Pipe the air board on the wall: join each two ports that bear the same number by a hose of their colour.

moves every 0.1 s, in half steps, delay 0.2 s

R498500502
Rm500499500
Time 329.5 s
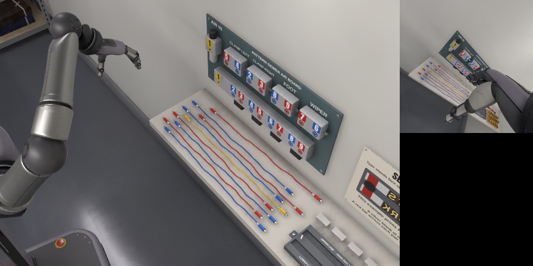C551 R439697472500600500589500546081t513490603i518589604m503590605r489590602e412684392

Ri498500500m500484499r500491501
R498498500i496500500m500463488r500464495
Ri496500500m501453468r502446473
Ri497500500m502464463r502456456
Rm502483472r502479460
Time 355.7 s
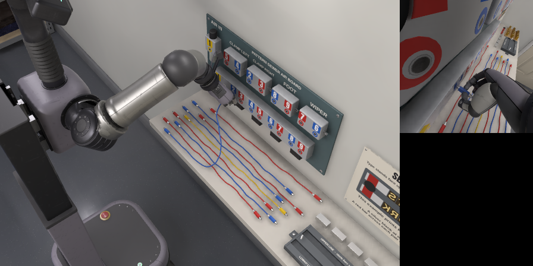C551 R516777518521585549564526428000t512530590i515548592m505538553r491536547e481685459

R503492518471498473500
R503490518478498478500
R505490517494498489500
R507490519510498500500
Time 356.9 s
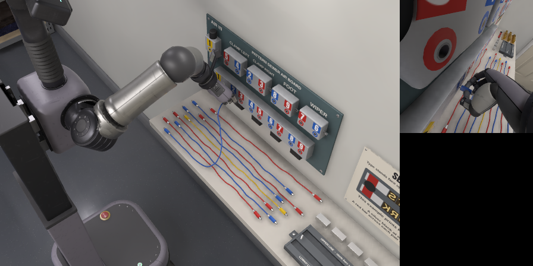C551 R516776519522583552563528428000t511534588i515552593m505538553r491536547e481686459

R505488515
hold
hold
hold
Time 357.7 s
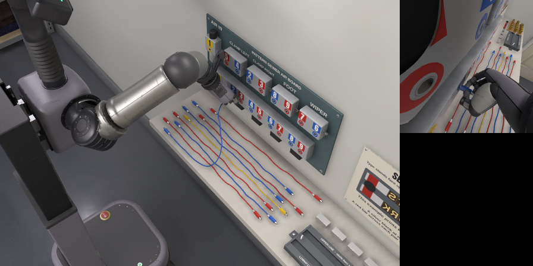C551 R516776520519581556562535429000t511535587i515552593m505538553r491536547e482686457

hold
hold
hold
hold
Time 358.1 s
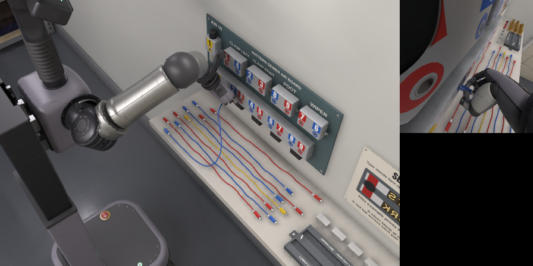C551 R516776520519581556562535429000t511535587i515552593m505538553r491536547e482686457

hold
hold
hold
hold
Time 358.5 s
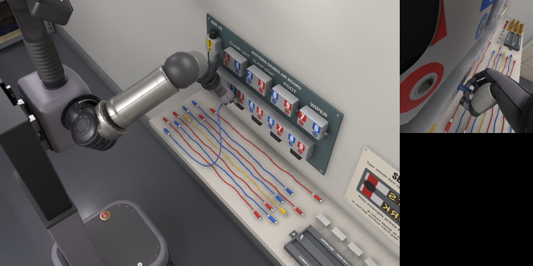C551 R516776520519581556562535429000t511535587i515552593m505538553r491536547e482686457

hold
hold
hold
R503494508
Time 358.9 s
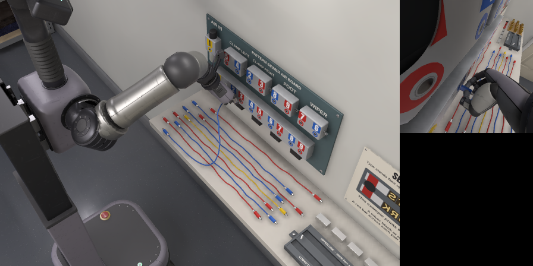C551 R516776520519581556562535429000t511535587i515552593m505538553r491536547e482686457

R501498504t506516489i506476482
R500498502t502506497i502490496
R498498500t500499500i500501500
Rt500498500i500502500
Rt500500499i500501500
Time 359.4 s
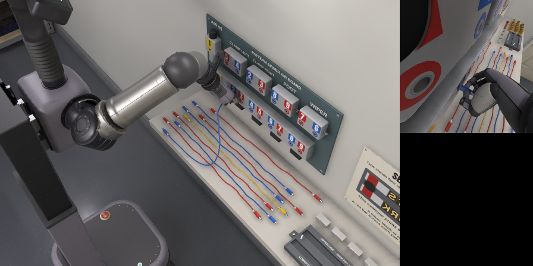C551 R516776520519580557563534430000t512534588i515552593m505538553r491536547e482686456

R496494499t500499500i500502500
R490486492t500492501i499506500m500499501r500499501
R479474473t501491502i499506499m500499505r500499504
R469464453498504500500t502492502i500502499m500498506r500499504
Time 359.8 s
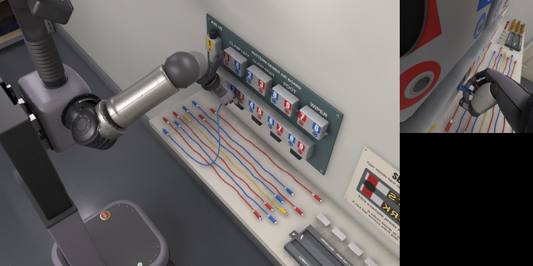C551 R516776520519580557563535430001t512533587i515554593m505538553r491536547e482685456

R465460429496512499500t502496502i500498499m500499506r500499505
R466460413494522499500m500500505r500499504
R477468403492532499500i500498500r500499504
R490474396490538500500m500500502
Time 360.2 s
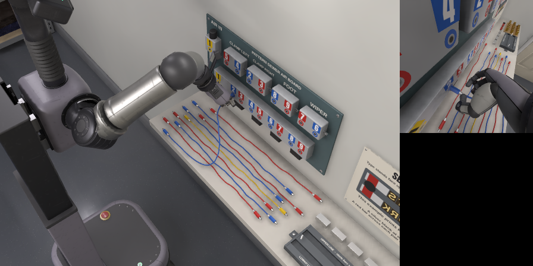C551 R512771513520580556561534429010t513524590i514558592m505536559r491535551e481681449

R502482394488542500500m500500501
R508488393486544500500
R513494392486546500500
R515500392486546498500
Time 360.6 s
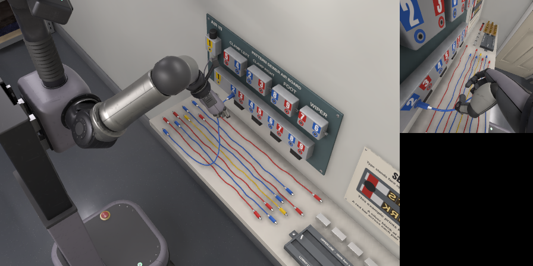C551 R511766493533583545543529415010t514523590i514556592m505537562r491534555e477675438

R519504391486546498500
R521510391486546498500
R524514392487546498500
R526520394487546498500
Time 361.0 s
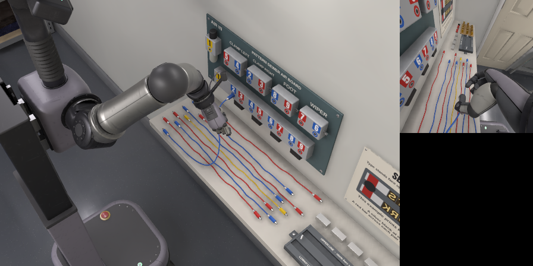C551 R513766476542586530522523405010t514523590i514556592m505537562r491534555e476674433

R526526396487546498500
R529534397486546498500
R530542403486546498500
R530550407486546498500
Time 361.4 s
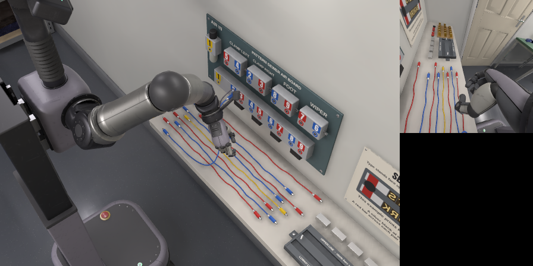C551 R518770457548587512495516401010t514523590i514556592m505537562r491534555e477676428

R528560418486544498500
R527570424488544500500
R524580439488544500500
R522590451487544498500
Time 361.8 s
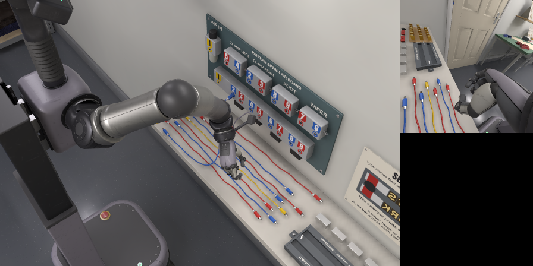C551 R524780438548587489466507406010t514523590i514556592m505537562r491534555e484685429

R517596469489536498500
R513596481491528497500
R507578493496518499500
R504558497
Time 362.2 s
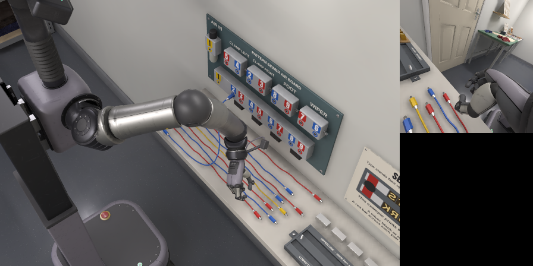C551 R527793430544586473446501416010t514523590i514556592m505537562r491534555e489696433

R500532500
hold
hold
hold
